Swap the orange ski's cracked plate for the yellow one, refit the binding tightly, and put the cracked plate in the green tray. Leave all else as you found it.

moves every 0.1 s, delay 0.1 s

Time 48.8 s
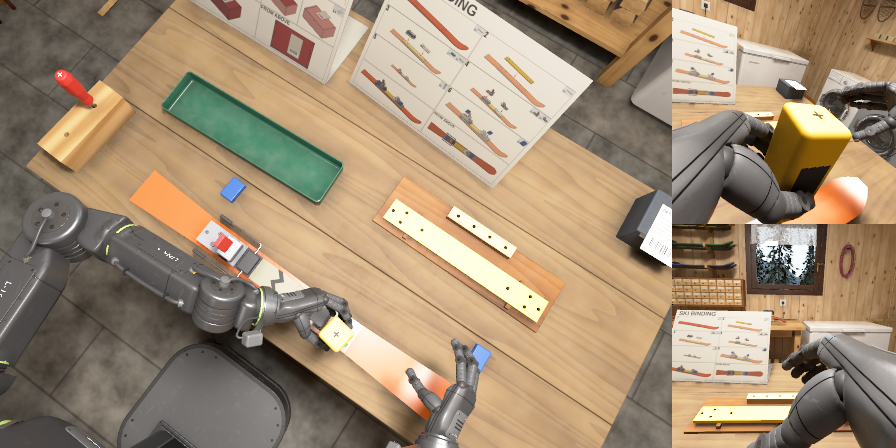C577 R541689243481565574578464551075t513496604i518583605m503584605r490584602l477582589e520669124 L502696254559553439428501431036t517485604i520437605m505436605r490437603l476441592e391684295

L499502500
L499497499
L499493499
L499490499
L498487499
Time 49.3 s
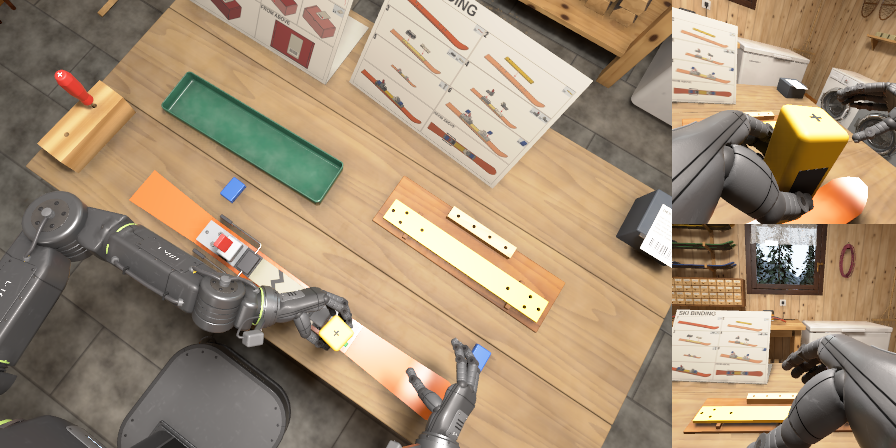C577 R541689243481565574578464551075t513496604i518583605m503584605r490584602l477582589e520669124 L502695254558554439428500431036t515485604i519437605m504436605r489436603l476441592e391683295

L498487499
L497490499
hold
hold
hold
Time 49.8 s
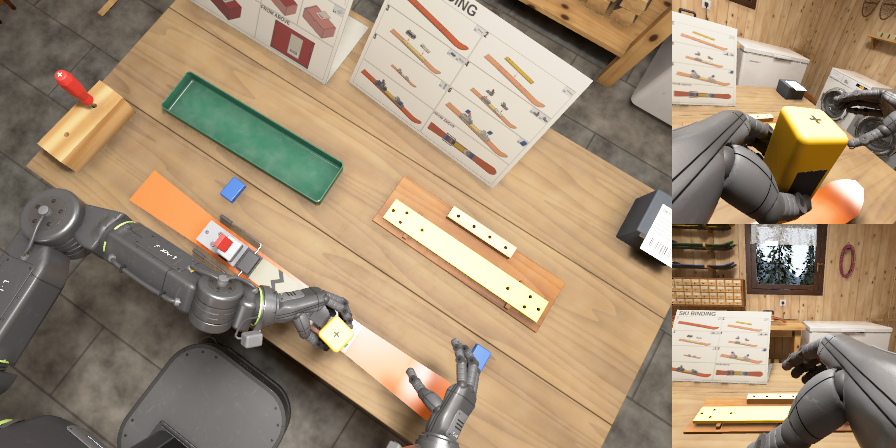C577 R541689243481565574578464551075t513496604i518583605m503584605r490584602l477582589e520668124 L502691253558554439428499431036t513485604i518437605m504436605r489436603l476441592e391680296

L497488499500489500500e507498498
L493477500500478499500e511497497
L480470508499472498500e502496500
L466470518499475498500e486495505
L453476530499483498500e461493512
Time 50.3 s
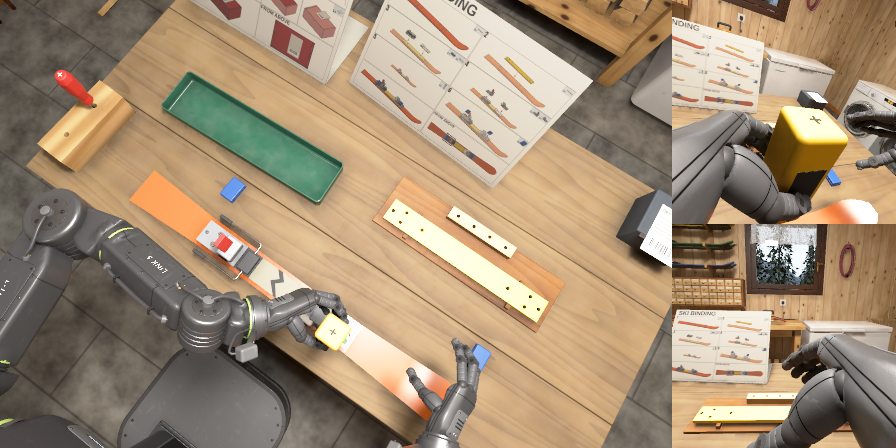C577 R541689243481565574578464551075t513496604i518583605m503584605r490584602l477582589e520669124 L499685255570553452444500417036t513485604i518437605m504436605r489436603l476441592e393680295

L445483536e445492513
L442488540e431492512
L441489540e426491507
L440490540e422490501
L440490540
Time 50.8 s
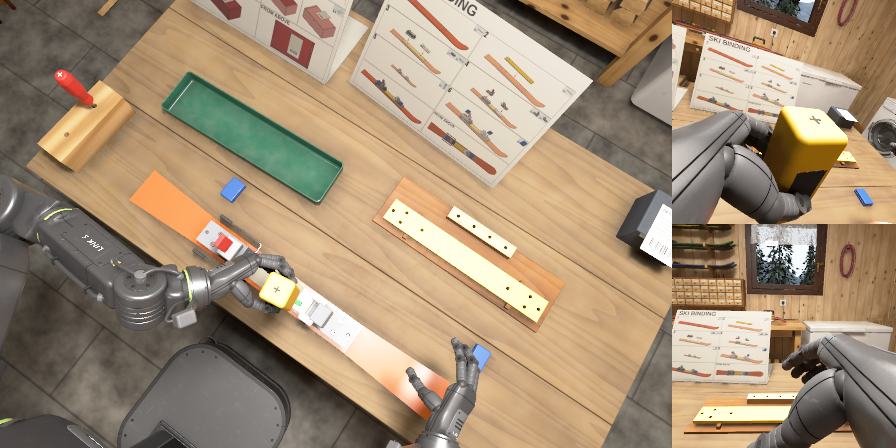C577 R541689243481565574578464551075t513496604i518583605m503584605r490584602l477582589e520669124 L478679270576552460454500411036t513485604i518437605m504436605r489436603l476441592e372677300

L440490541
L440490541
L440490541
L440491540
L442495539
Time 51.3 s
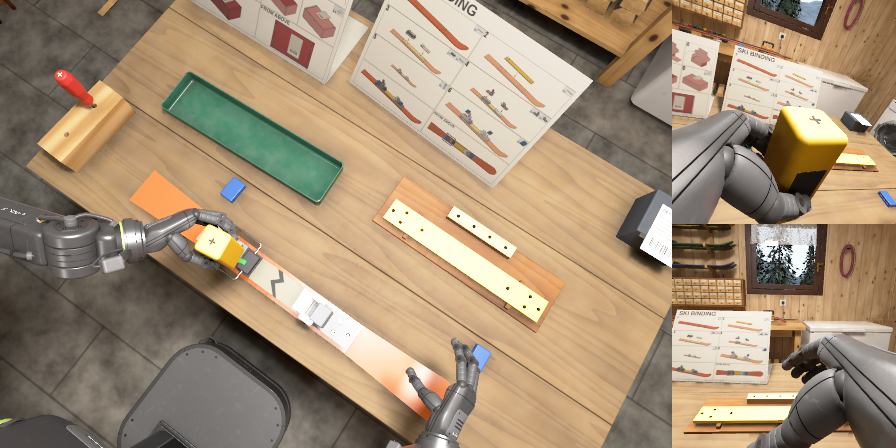C577 R541689243481565574578464551075t513496604i518583605m503584605r490584602l477582589e520668124 L453675289575552460453500412036t513485604i518437605m504436605r489436603l476441592e336672293

L446503536
L460519527
L475534516
L489546507
L496548501
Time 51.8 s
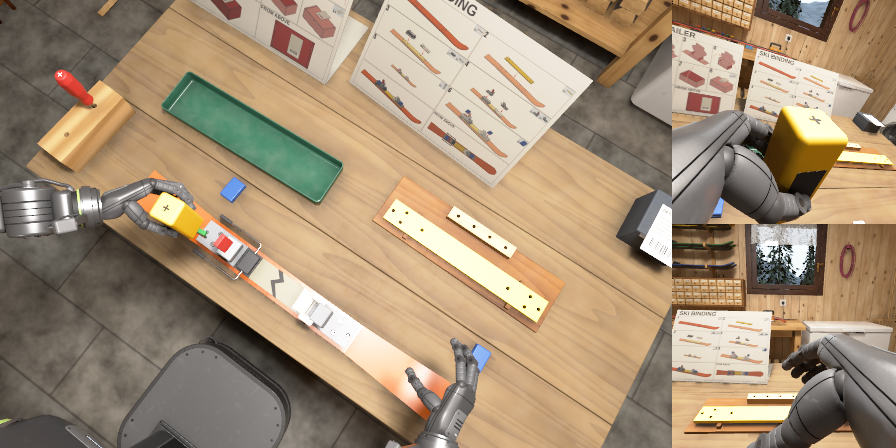C577 R541689243481565574578464551075t513496604i518583605m503584605r490584602l477582589e520669124 L438682299576552460453500412036t513485604i518437605m504436605r489436603l476441592e321671285

L498535499
hold
hold
hold
hold
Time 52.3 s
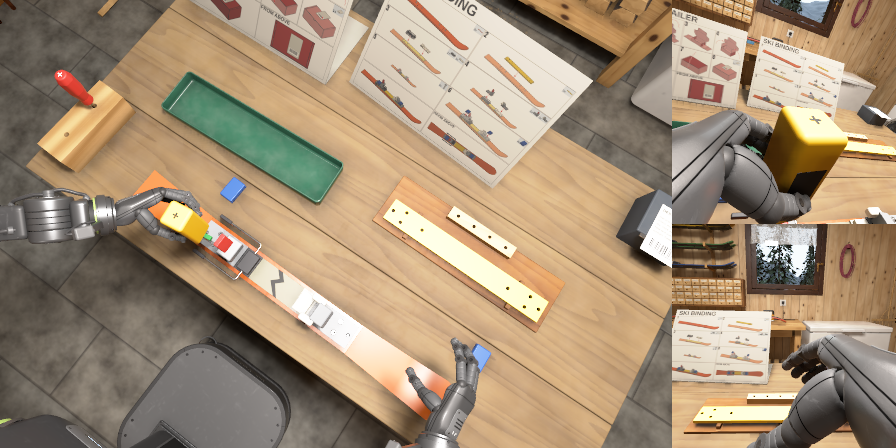C577 R541689243481565574578464551075t513496604i518583605m503584605r490584602l477582589e520669124 L438693299576552460453500412036t513485604i518437605m504436605r489436603l476441592e319674283

hold
hold
hold
L500499499
L501499500
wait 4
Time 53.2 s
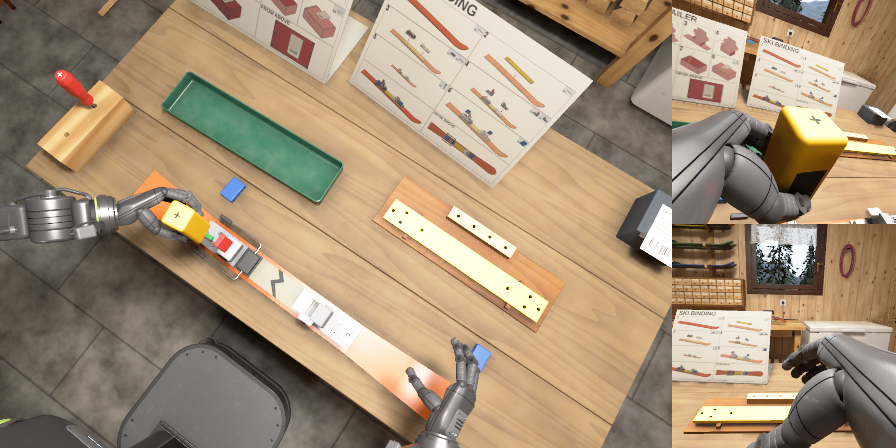C577 R541689243481565574578464551075t513496604i518583605m503584605r490584602l477582589e520669124 L438693299575552460453500412036t513485604i518437605m504436605r489436603l476441592e320674284

L498502498500499501500
L498505497500498501500
L498507497
L499507498
L499506499
L499505499
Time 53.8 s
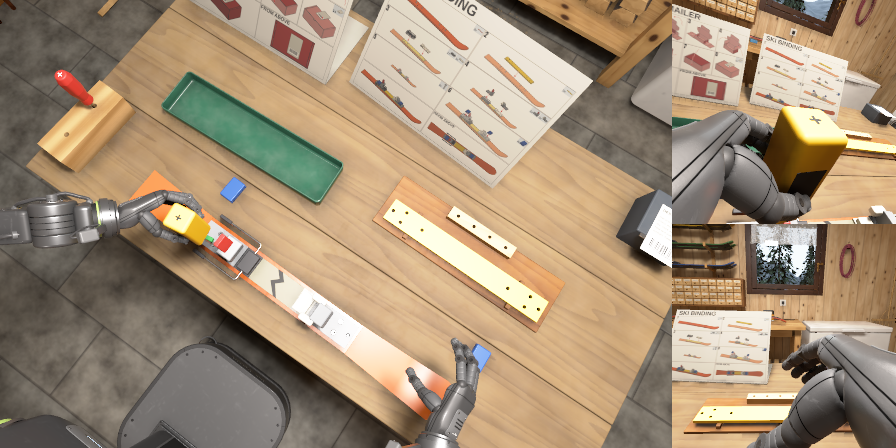C577 R541689243481565574578464551075t513496604i518583605m503584605r490584602l477582589e520669124 L438696299576553461455499411036t513485604i518437605m504436605r489436603l476441592e320674284

L499504499
L499503499
L499502499
hold
hold
hold
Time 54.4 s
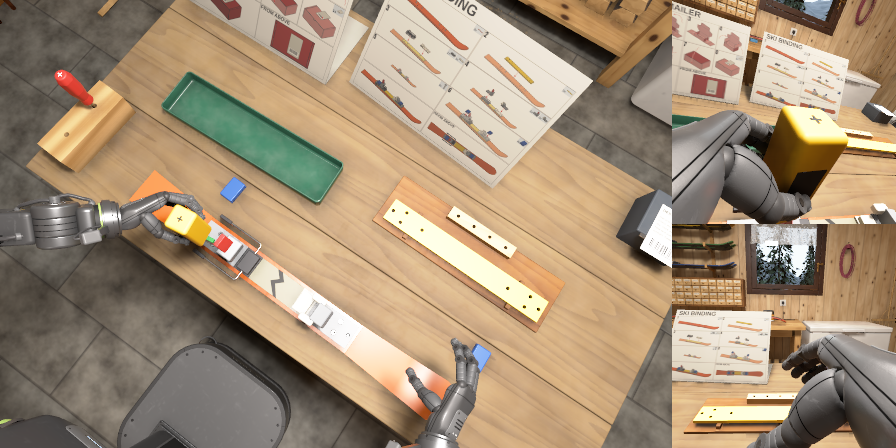C577 R541689243481565574578464551075t513496604i518583605m503584605r490584602l477582589e520669124 L438697299576553461455499411036t513485604i519437605m504436605r489436603l476441592e320675283

L499503499
L499505499
L499506499
L499506500
hold
L500506500
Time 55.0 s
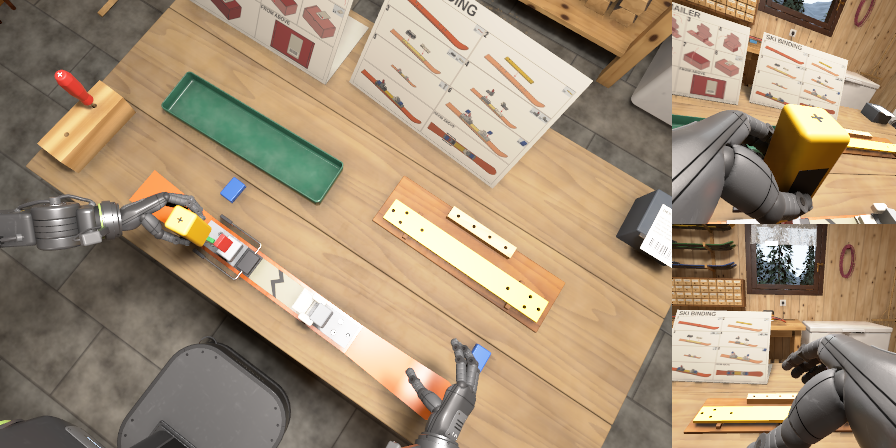C577 R541689243481565574578464551075t513496604i518583605m503584605r490584602l477582589e520669124 L438697299576552461455500411036t515485604i519437605m504436605r490436603l476441592e320675283

hold
hold
L499506499
hold
hold
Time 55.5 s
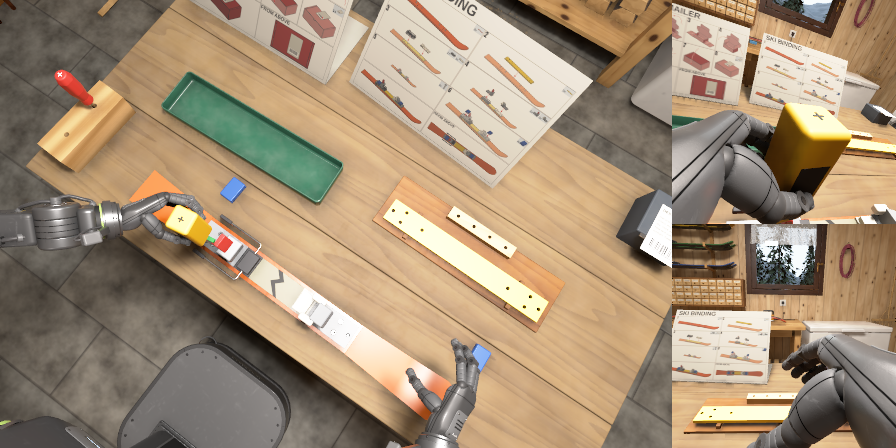C577 R541689243481565574578464551075t513496604i518583605m503584605r490584602l477582589e520669125 L438697299576552462455501411036t516485604i519437605m505436605r490436603l476441592e320675283

L499506500
L499506500
L499506500
hold
L499506500
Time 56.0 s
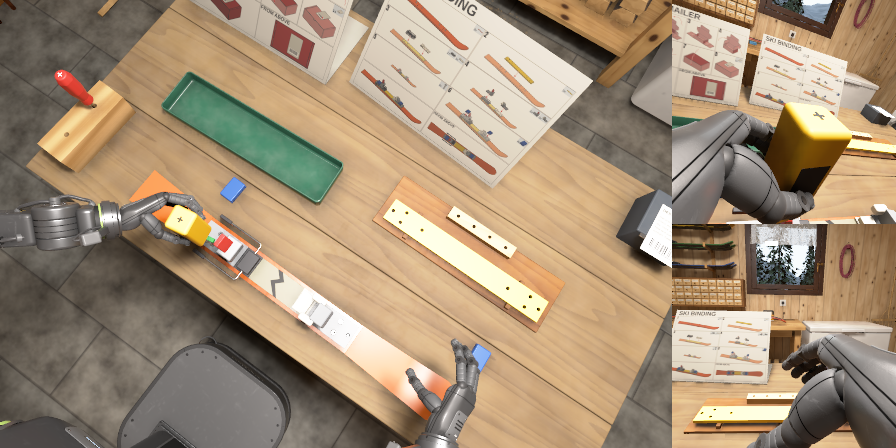C577 R541689243481565574578464551075t513496604i518583605m503584605r490584602l477582589e520669125 L438697299576552462455501411036t516485604i520437605m505436605r490436603l476441592e320675283

hold
L499506500
hold
hold
L500506499
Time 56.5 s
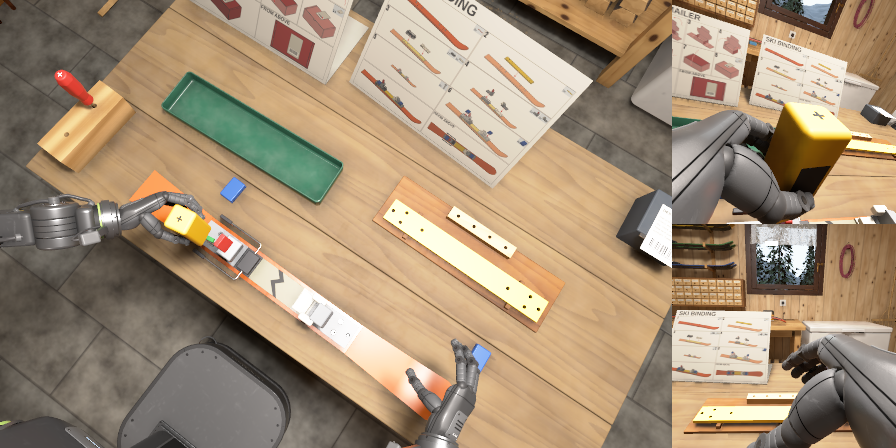C577 R541689243481565574578464551075t513496604i518583605m503584605r490584602l477582589e520669125 L438697299576552462455501411036t516485604i520437605m505436605r490436603l476441592e320675283

hold
hold
L499506500
hold
hold
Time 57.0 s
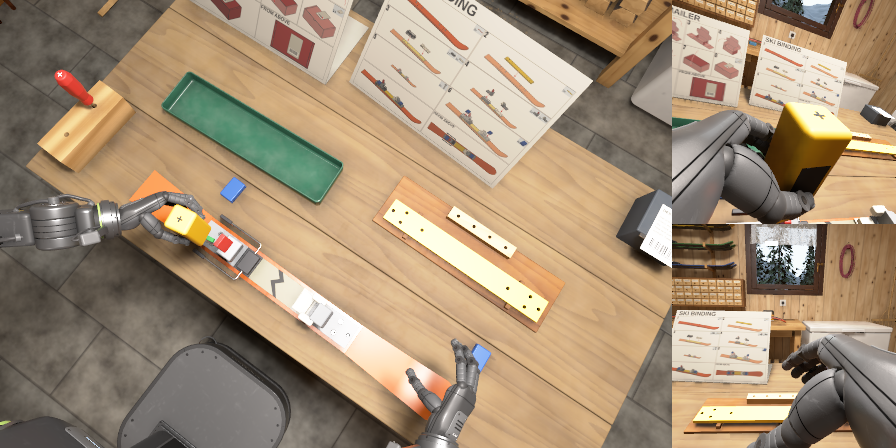C577 R541689243481565574578464551075t513496604i518583605m503584605r490584602l477582589e520669125 L438696299576552462455501411036t517485604i520437605m505436605r490436603l476441592e320675283

hold
hold
L500506500
hold
hold
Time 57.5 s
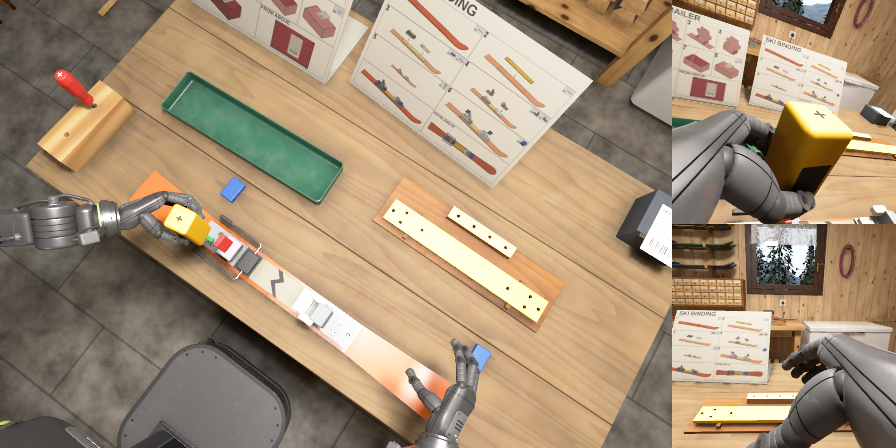C577 R541689243481565574578464551075t513496604i518583605m503584605r490584602l477582589e520669125 L438696299576552462455501411036t517485604i519437605m505436605r490436603l476441592e320675283

L499504499
L499501499
L499496499
L499492499
L499489499
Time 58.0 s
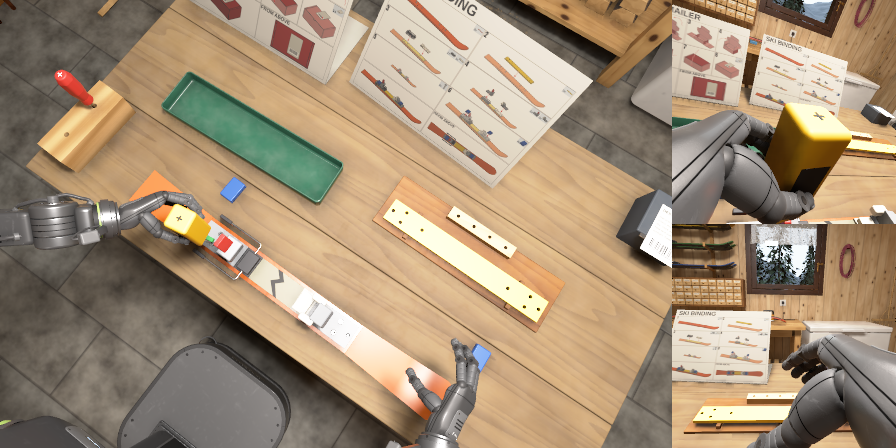C577 R541689243481565574578464551075t513496604i518583605m503584605r490584602l477582589e520669125 L438696299576553462455500411036t516485604i519437605m505436605r490436603l476441592e320675283

L499487499e500493501
L499487499
L499490499
L499494499
hold
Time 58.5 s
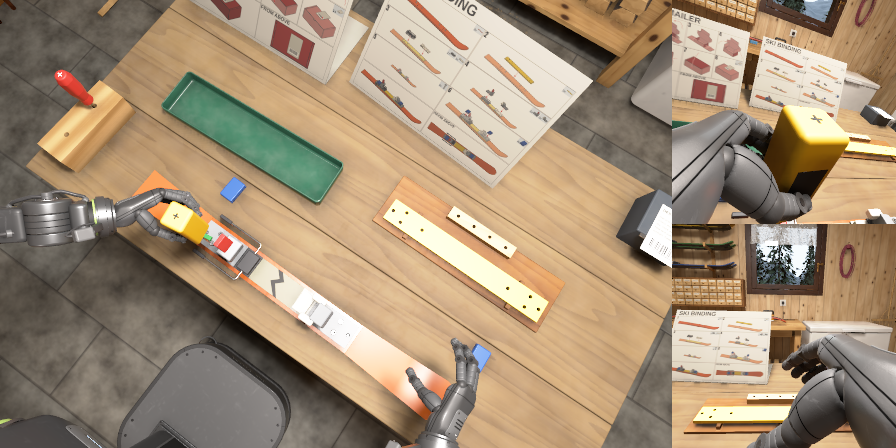C577 R541689243481565574578464551075t513496604i518583605m503584605r490584602l477582589e520669124 L438692299576553461455499411036t514485604i518437605m504436605r489436603l476441592e320673284

hold
hold
L507502510
L513505520499501500500
L514506520
hold
